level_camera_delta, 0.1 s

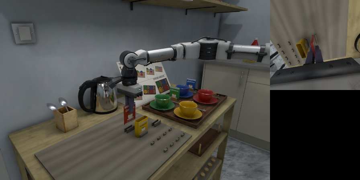R -27 343 705, -1 100 0, -73 0 68, 5. Base. Camera 461, 0 34 94, 100 1 0

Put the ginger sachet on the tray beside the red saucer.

R517453513499507499495 B500500500
